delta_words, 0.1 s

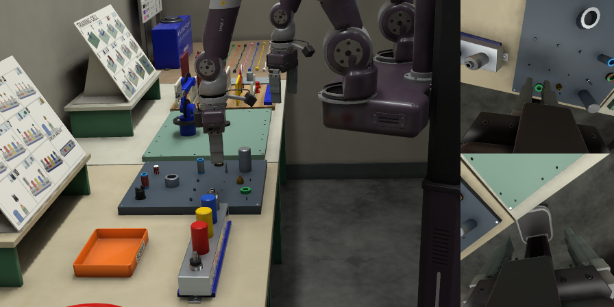R 126 493 1788, 0 100 0, 51 0 86, 94. L -62 543 1446, 1 100 -1, 3 1 100, 20. Base. Camera 648, -2 35 94, 100 6 0

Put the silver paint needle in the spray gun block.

R right 0 tipaway 0 L right 6 down 14 away 56 tipaway 1 cw 2 B500500500
